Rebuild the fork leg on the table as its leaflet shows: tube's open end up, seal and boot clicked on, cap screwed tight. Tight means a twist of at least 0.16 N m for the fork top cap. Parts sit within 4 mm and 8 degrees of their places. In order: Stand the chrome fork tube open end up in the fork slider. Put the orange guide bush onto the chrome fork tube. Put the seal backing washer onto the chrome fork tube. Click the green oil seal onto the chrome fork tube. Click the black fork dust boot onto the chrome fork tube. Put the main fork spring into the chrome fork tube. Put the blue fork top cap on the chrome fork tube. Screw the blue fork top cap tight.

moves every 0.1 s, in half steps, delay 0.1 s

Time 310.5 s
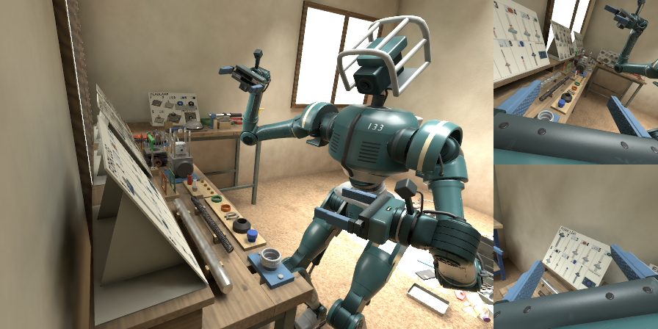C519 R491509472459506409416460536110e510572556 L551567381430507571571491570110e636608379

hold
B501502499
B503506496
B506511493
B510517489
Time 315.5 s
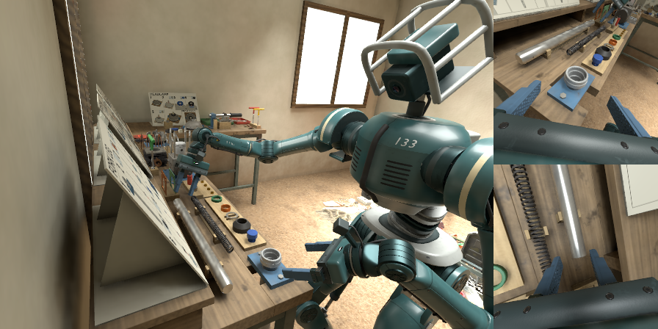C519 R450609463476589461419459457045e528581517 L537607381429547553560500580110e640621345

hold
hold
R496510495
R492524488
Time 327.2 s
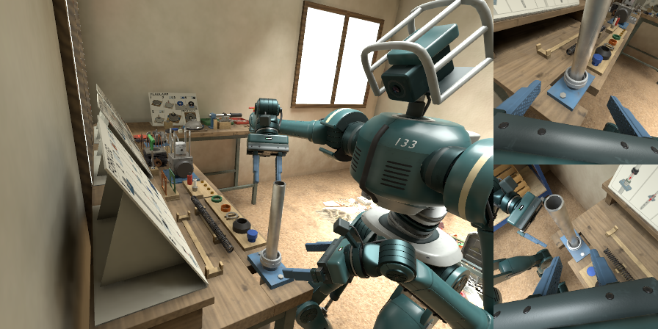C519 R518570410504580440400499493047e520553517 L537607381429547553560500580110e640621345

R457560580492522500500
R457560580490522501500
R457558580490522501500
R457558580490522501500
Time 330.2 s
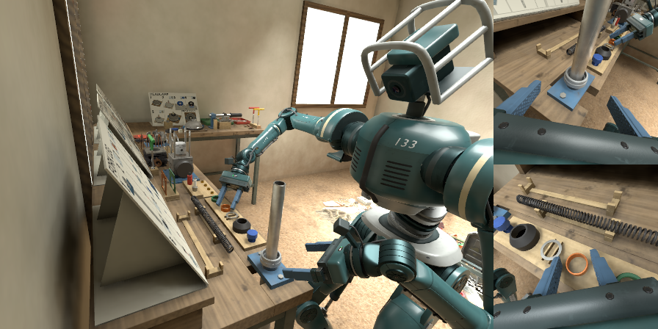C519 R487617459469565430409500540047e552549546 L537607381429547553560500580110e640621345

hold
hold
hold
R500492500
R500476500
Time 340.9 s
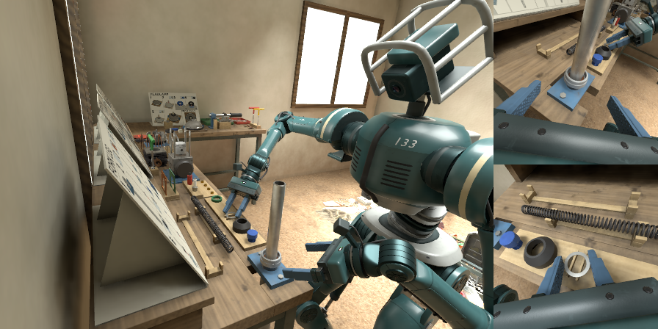C519 R493617446460565435415500553040e548553544 L537607381429547553560500580110e640621345

R503432491500496500500
R513420473500490500500
R523418453501484502500
R531418438500480500500
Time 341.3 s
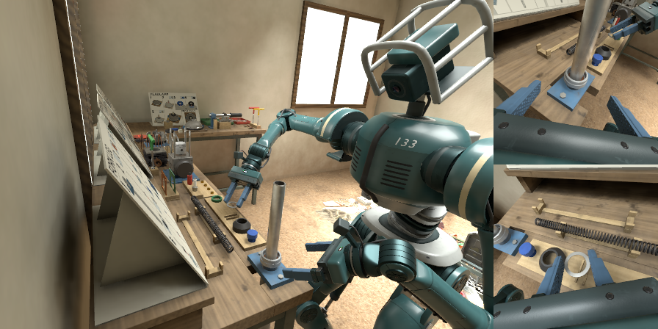C519 R494604444462565434413500550040e549550545 L537607381429547553560500580110e640621345

R534420433500478500500
R535420431500476500500
R535420431500476500500e444510460
R535420431500476500500
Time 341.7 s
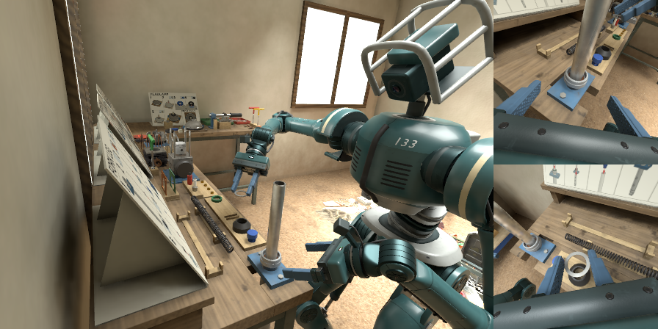C519 R501587430472565429407499536040e542553540 L537607381429547553560500580110e640621345

R534420433500478500500
R534422433500478500500
R534422433498478501500
R537426428498476501500
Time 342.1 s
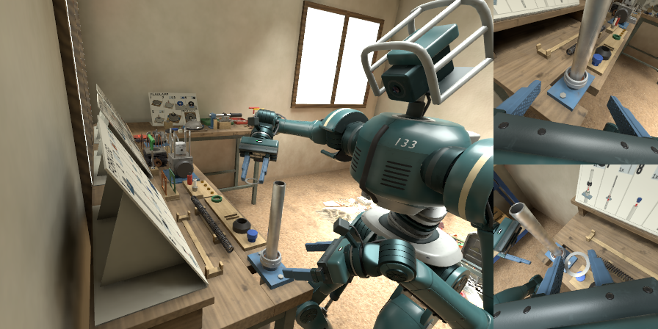C519 R509570416485565426402500520040e529554529 L537607381429547553560500580110e639621345

R539438423500476500500
R542456418500478500500e448480409
R541480421500480500500
R534496433498486501500
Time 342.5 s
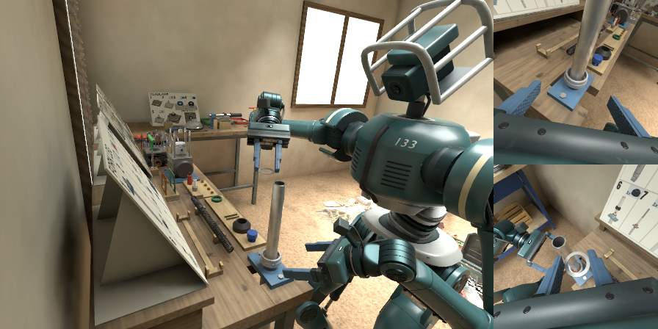C519 R517557400498565424400500503040e516551511 L537607381429547553560500580110e640621345

R523504453498490501500
R515504473
hold
hold
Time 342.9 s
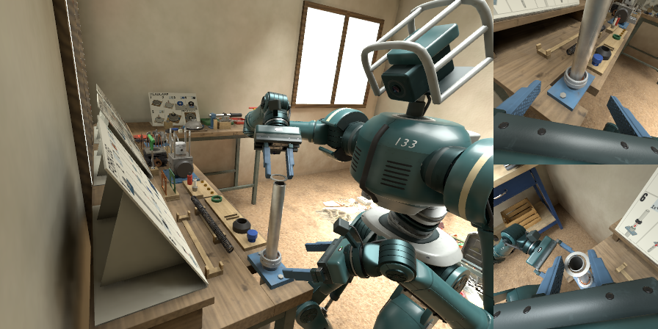C519 R522557389504565424400499494040e512551500 L537607381429547553560500580110e640621345

hold
hold
hold
R502504499
R503508497
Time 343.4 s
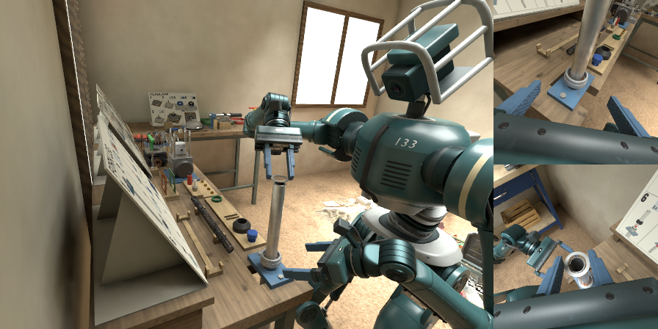C519 R523557389504564424400499495040e512551500 L537607381429547553560500580110e640621345

R503510497
R502510499
R500510500
R500510500
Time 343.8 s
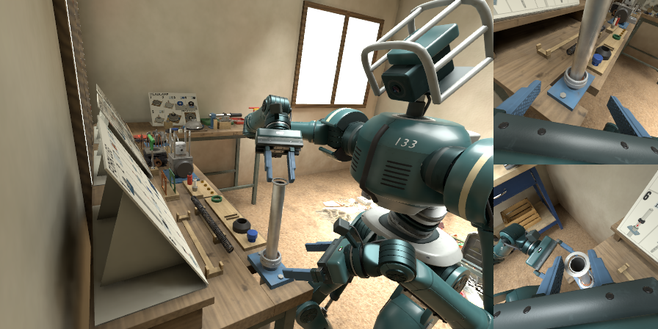C519 R523559388504564424400499495040e512552500 L537607381429547553560500580110e640621345

R500510500
R500508500
hold
R500502500
